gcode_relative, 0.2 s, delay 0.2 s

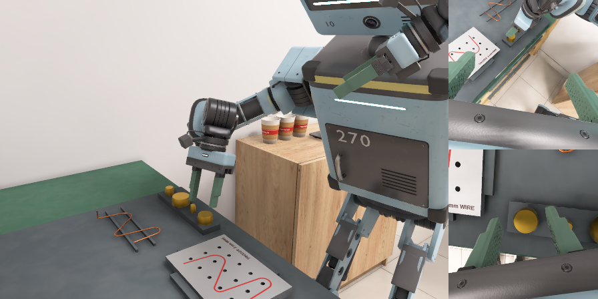R 488 -236 897, 32 5 -95, 16 -99 0, 53. L 369 42 1188, 23 -76 -61, -94 -34 7, 110. Camera 998 354 1278, -67 -68 -31, -71 70 0

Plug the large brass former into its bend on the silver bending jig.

T1 G91 G1 X-1.3 Y-0.3 Z-22.5
